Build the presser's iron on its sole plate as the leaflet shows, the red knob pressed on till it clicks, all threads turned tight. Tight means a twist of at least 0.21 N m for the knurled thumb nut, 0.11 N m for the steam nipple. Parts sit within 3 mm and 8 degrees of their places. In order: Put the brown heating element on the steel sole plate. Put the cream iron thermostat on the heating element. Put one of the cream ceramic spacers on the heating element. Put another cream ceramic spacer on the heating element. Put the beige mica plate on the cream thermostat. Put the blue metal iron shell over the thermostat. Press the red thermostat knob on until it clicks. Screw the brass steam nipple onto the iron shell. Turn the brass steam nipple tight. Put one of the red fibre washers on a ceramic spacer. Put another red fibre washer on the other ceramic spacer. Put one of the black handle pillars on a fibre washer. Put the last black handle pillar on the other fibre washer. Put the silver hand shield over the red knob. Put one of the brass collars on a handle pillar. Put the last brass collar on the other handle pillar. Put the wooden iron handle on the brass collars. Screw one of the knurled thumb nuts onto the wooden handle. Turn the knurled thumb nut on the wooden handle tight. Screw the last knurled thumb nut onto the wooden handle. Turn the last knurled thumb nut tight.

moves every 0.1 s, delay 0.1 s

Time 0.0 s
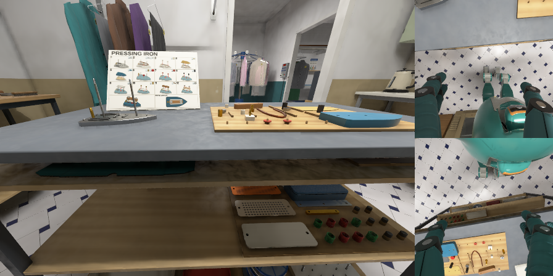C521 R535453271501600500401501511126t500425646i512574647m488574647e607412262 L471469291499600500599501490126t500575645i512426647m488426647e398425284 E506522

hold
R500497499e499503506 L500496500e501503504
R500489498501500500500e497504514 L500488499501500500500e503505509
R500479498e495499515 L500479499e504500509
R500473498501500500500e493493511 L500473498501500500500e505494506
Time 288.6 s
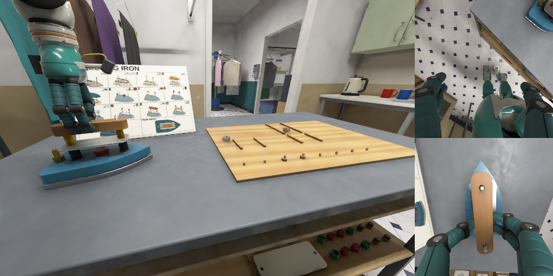C522 R433523326502600499537499407027t500478646i512521647m488521647e470456263 L432477233500600499562500579126t500575645i512426647m488426647e399448174 E448523

Rt500496500i500504500m500504500
Rt500496500i500504500m500504500
Rt500497500
hold
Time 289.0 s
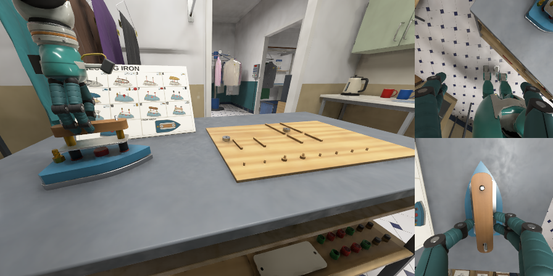C522 R433523326501600499537499407035t500473646i512526647m488525647e470456263 L432477233500600499562500579126t500575645i512426647m488426647e399448174 E448523

Rm500501500
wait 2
R500493500
R501484501t500501500i500499500m500499500
R509475504500502500500
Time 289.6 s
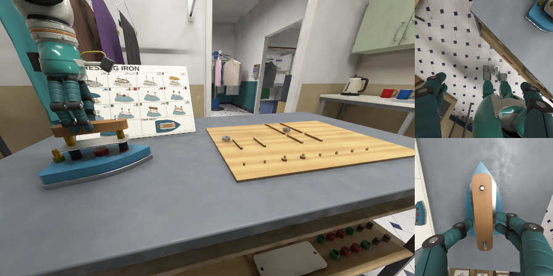C522 R433521326501600499537499407038t500472646i512527647m488527647e470456263 L432477233500600499562500579126t500575645i512426647m488426647e399448174 E448523

R519474507500504500500
R531483513500507501500e503485499
R542495519500510500500e502489502
R548502521500511500500
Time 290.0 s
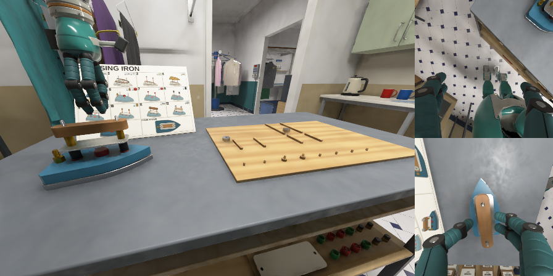C522 R444513331500600499529499404036t500473646i512526647m488526647e471450262 L432477233500600500562500579126t500575645i512426647m488426647e399448174 E448523

R548506521500510500500
R547506521500510500500
R547512520500511499500
R545516520500511499500
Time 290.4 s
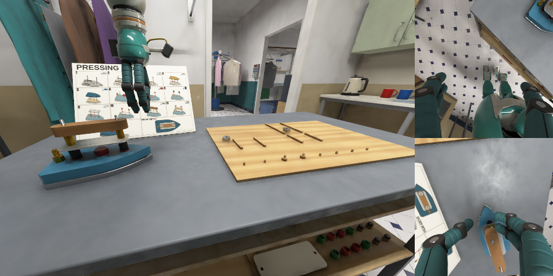C522 R467516341500600499512499401036t500473646i512526647m488526647e471449267 L432477233500600500562500579126t500575645i512426647m488426647e399448174 E448523

R544519519500510500500
R544520519501510500500e502503524
R544520519501510500500e504504527
R544520519500510499500e505506530
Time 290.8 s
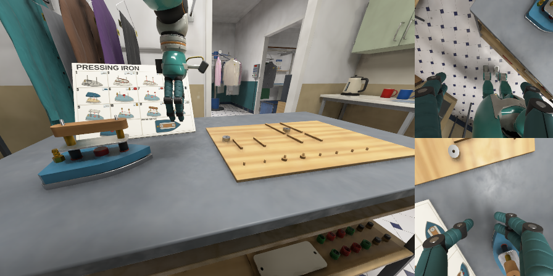C522 R484523348499600499498499400036t500473646i512526647m488526647e472450275 L432477233500600499561500579126t500575645i512426647m488426647e399448174 E448523

R544520520500510499500
R544522519500510500500
R544519519501510500500
R542518518501509500500
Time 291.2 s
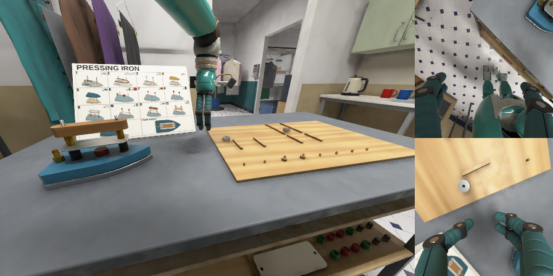C522 R506533358500600499481499402036t500473646i512526647m488526647e476454293 L432477233500600500561500579126t500575645i512426647m488426647e399448174 E448523

R538517516501508500500
R528513512500507500500
R518508508500505500500
R509504504
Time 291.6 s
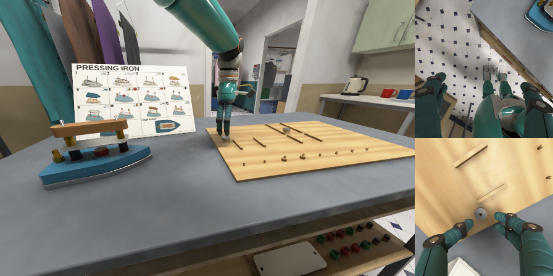C522 R518539363499600499471499404036t500473646i512526647m488526647e480458303 L432477233500600500562500579126t500575645i512426647m488426647e399448174 E448523

hold
R500500500
hold
R499501500
R498506501
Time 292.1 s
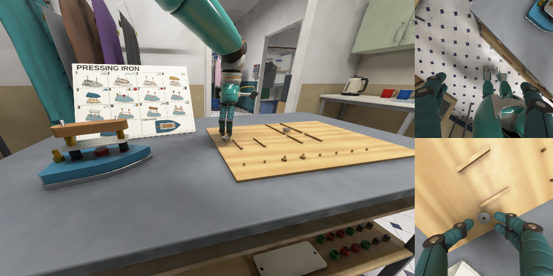C522 R519540363499600500471500404036t500473646i512526647m488526647e480459304 L432477233500600499561500579126t500575645i512426647m488426647e399448174 E448523

R497513502
R498516502
R499515501
R500509500
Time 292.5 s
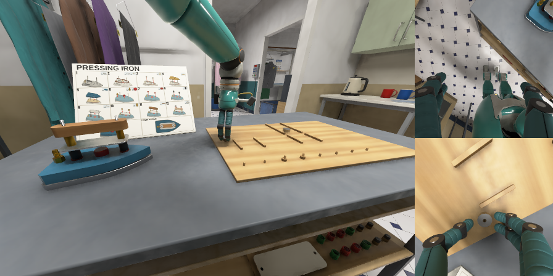C522 R518545364500600500471500404036t500473646i512526647m488526647e480462305 L432477233500600499562500579126t500575645i512426647m488426647e399448174 E448523

R500503500
hold
Rt500504500i500496500m500496500
Rt500512500i500488500m500488500
Rt500504499i500497499m500497499
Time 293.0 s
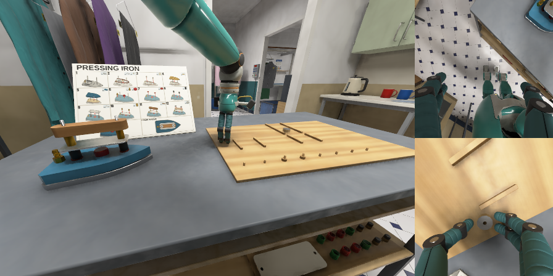C522 R518546364500600500471500404035t500474646i512525647m488525647e480463305 L432477233500600500562500579126t500575645i512426647m488426647e399448174 E448523

Rt500502500i500498500m500498500
Rt500501500i500499500m500499500
Rt500506499i500495499m500496499
Rt500509497i500493498m500493498
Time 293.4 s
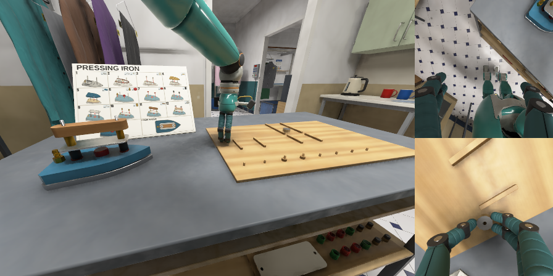C522 R518546364500600500471500404024t500479645i512520647m488520647e480463305 L432477233500600499562500579126t500575645i512426647m488426647e399448174 E448523

Rt500501500i500499500m500498500
Rt500503499i500497499m500498500
Rt500507498i500493498m500495499
Ri500494498
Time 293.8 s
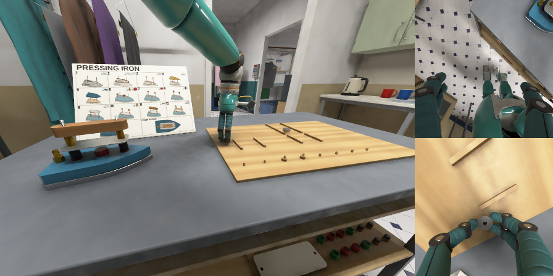C522 R518546364500600500471500404020t500481645i512519647m488518646e480463305 L432477233500600499562500579126t500575645i512426647m488426647e399448174 E448523

Ri500494498
Ri500494498
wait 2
R500493500
R498484500
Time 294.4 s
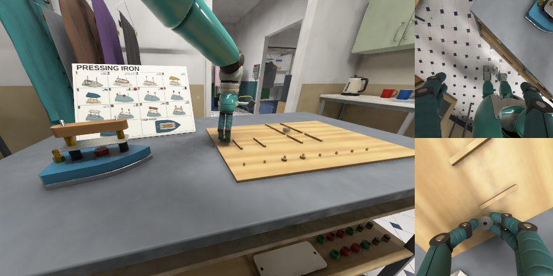C522 R518546364500600500471500404018t500482645i512518646m488517646e480463305 L432477233500600499562500579126t500575645i512426647m488426647e399448174 E448523

R491475496500497500500e496482489
R482471491500495499500e492479481
R469473485500492500500
R460479481500490500500
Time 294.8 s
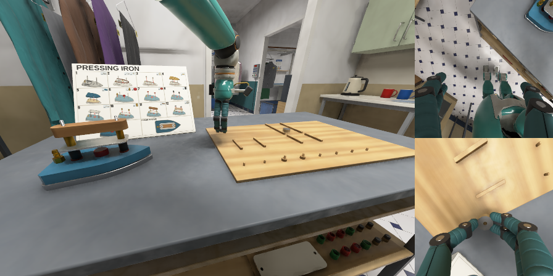C522 R513536362500600500476500403018t500482645i512518646m488517646e479456300 L432477233500600499562500579126t500575645i512426647m488426647e399448174 E448523

R456480480500489500500
R456482480499488500500
R457482480499488500500
R456482480499489500500
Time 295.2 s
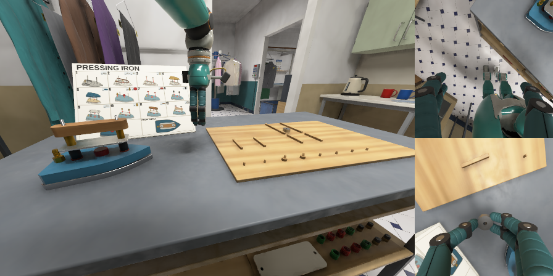C522 R494527353500600500493500400018t500482645i512518646m488517646e473452285 L432477233500600499562500579126t500575645i512426647m488426647e399448174 E448523

R456481480499489500500
R456481480499488501500e498491474
R456482480500488501500e500491476
R456483480500489500500
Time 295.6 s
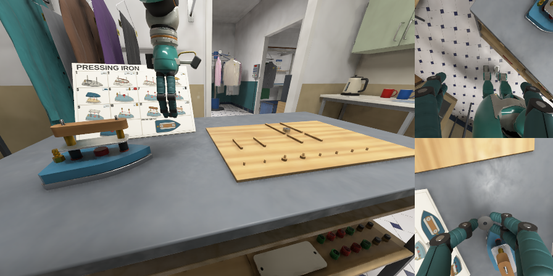C522 R475519344500600499510499401018t500482645i512518646m488517646e471449272 L432477233500600499561500579126t500575645i512426647m488426647e399448174 E448523

R456485479499489500500
R456490479499488500500
R457493480500489501500
R460495482500490501500
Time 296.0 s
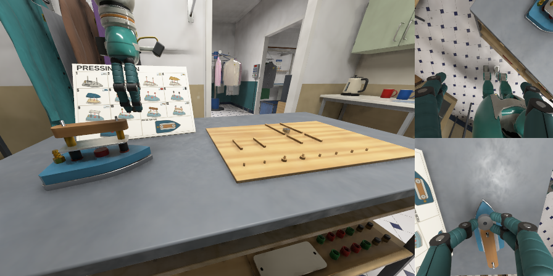C522 R455514335500600499527499404018t500482645i512518646m488517646e471449264 L432477233500600499562500579126t500575645i512426647m488426647e399449174 E448523

R470498486499492501500
R481499491499495501500
R491500496
R497500499500499500500
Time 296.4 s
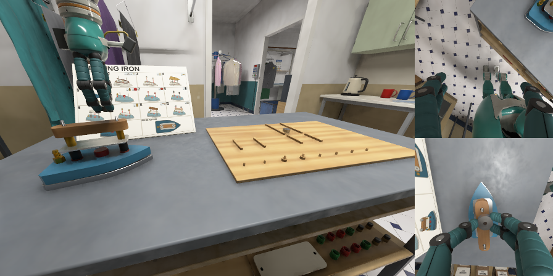C522 R444513330500600498537498407018t500482645i512518646m488517646e471450261 L432477233500600499562500579126t500575645i512426647m488426647e399449174 E448523

hold
hold
R501500501
R503501502
R504502503
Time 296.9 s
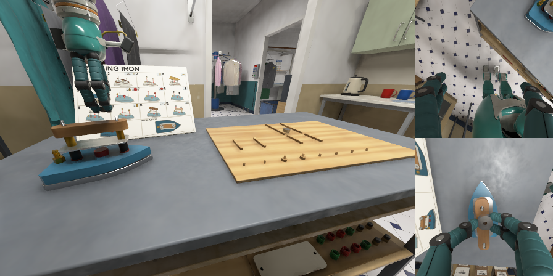C522 R444513330500600498537498407018t500482645i512518646m488517646e471450261 L432477233500600499562500579126t500575645i512426647m488426647e399449174 E448523

R504502503
R505501503
R505502503501500501500
R504502503
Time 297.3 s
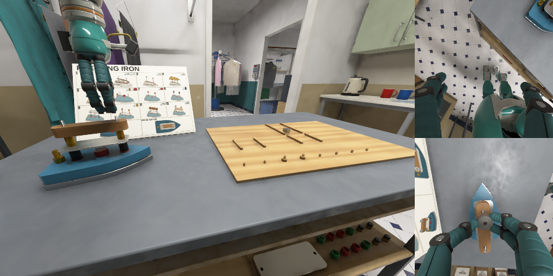C522 R446514331500600498537498407018t500482645i512518646m488517646e471450262 L432477233500600499562500579126t500575645i512426647m488426647e399449174 E448523

R503503503
R503504502
R501505501
R500506500
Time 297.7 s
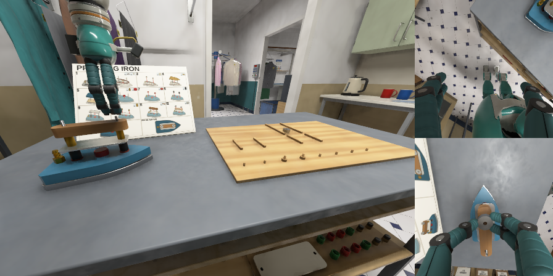C522 R447515332499600499537499407018t500482645i512518646m488517646e471451262 L432477233500600499561500579126t500575645i512426647m488426647e399449174 E448523

R500506500
R500505500
R500505500
R500504500
